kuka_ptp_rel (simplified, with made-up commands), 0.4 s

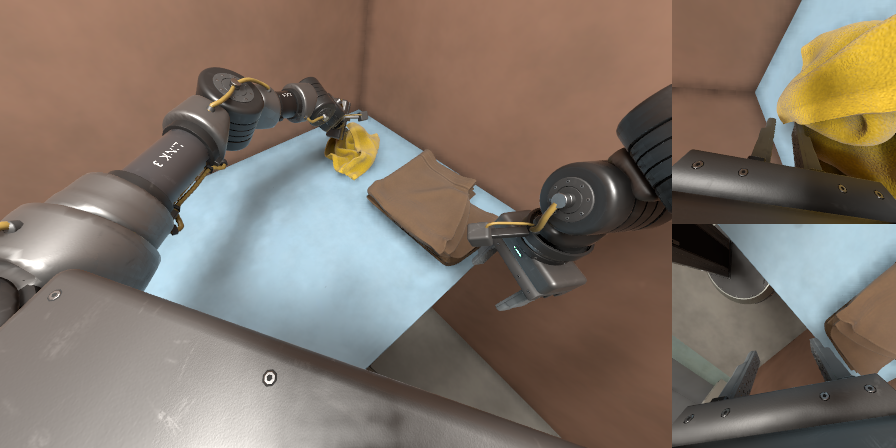R joints 135 21 -126 143 -48 13 -93, 350 -182 1013, 0 0 -100, 90 44 0, 71. L joints 89 12 -122 44 -24 -10 38, 870 219 913, 78 -4 -62, -62 4 -78, 24. Torso joints 713. Base. Head 17 54. Camera 120 21 1398, 56 17 -81, 30 -96 0

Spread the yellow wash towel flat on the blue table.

L: PTP_REL {A1 -3.13, A2 -4.50, A3 -0.27, A4 -11.33, A5 0.91, A6 5.59, A7 -1.91}
